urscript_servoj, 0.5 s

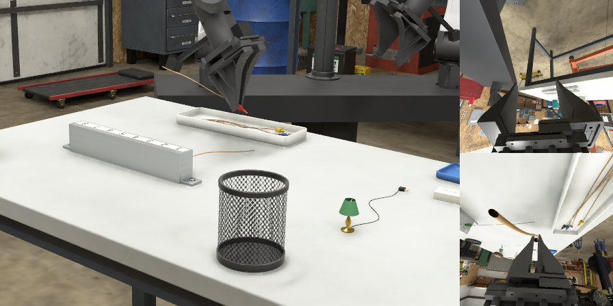R joints -7 33 75 46 65 -43, 557 -312 73, 45 38 -81, -67 74 -2, 8. L joints 37 -8 118 43 61 -31, 269 68 109, 4 -62 -78, 97 21 -13, 75. Camera 1857 -494 389, -95 13 -30, 13 99 3
servoj([-0.1160, 0.5814, 1.3007, 0.7989, 1.1283, -0.7508]) # right
rq_move(229) # right
servoj([0.6392, -0.1440, 2.0585, 0.7527, 1.0708, -0.5491]) # left
rq_move(0) # left

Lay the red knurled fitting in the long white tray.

servoj([0.0133, 0.4743, 1.4751, 0.7281, 1.1520, -0.7186]) # right
rq_move(244) # right
